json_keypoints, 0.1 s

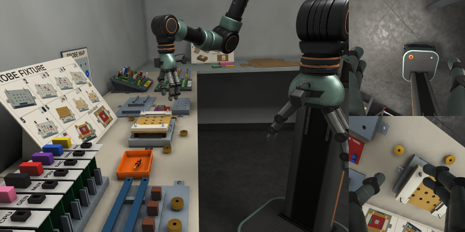R 442 -331 120, 0 1 -100, 16 99 1, 59, tips 0 -43 146, 12 33 147, -12 33 147. L 484 182 114, 0 0 -100, 0 -100 0, 126, tips 0 75 145, 12 -74 147, -12 -74 147. Base. Camera 941 364 348, -56 -75 -35, -79 61 -5
{"right": {"points": [441.8, -331.6, 240.3, 435.9, -369.8, 119.9, 448.6, -291.7, 120.6], "thumb": [0.0, -43.3, 145.6], "index": [11.5, 32.6, 146.9], "middle": [-11.5, 33.3, 147.0]}, "left": {"points": [483.8, 182.4, 234.0, 483.6, 109.3, 114.1, 483.6, 255.4, 114.0], "thumb": [0.0, 75.1, 145.4], "index": [11.5, -74.1, 146.5], "middle": [-11.5, -74.1, 146.5]}, "base": [0.0, 0.0, 0.000]}

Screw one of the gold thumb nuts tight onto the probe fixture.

{"right": {"points": [421.4, -344.2, 212.0, 426.1, -375.4, 91.9, 415.5, -312.5, 92.0], "thumb": [0.0, -32.8, 145.6], "index": [11.5, 26.3, 146.8], "middle": [-11.5, 25.2, 147.0]}, "left": {"points": [483.9, 182.4, 234.0, 483.7, 109.3, 114.0, 483.8, 255.4, 114.0]}, "base": [-0.1, 0.1, 0.000]}
